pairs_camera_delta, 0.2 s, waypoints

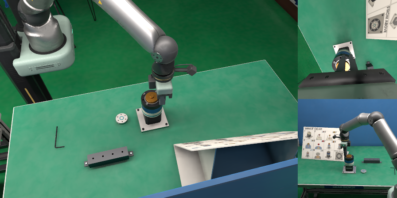R 45 1 857, 1 61 79, 9 79 -61, 12. Camera 827, -2 -61 -79

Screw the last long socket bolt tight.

position x=-2 y=+4 z=-2 rotation rx=+0.5 ry=+21.6 rz=+28.1 grip=-12
